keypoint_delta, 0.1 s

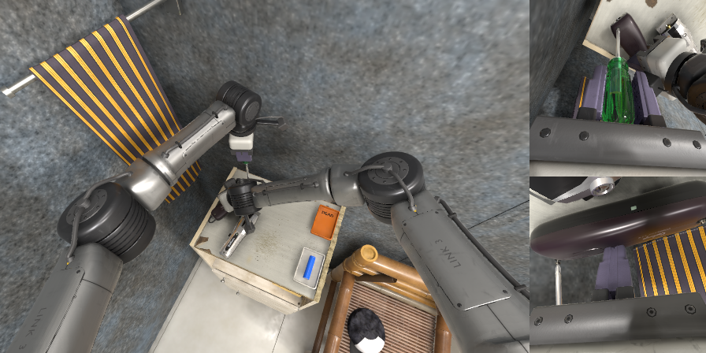R -104 714 352, -33 82 47, -82 0 -58, 0. L -54 565 404, 0 100 -1, -4 -1 -100, 28. Base. Head -10 60. Camera 767, 0 87 50, 100 0 0

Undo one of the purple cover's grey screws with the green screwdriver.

R501503499503501502496501497 L494494499497500529502499473 B500500500
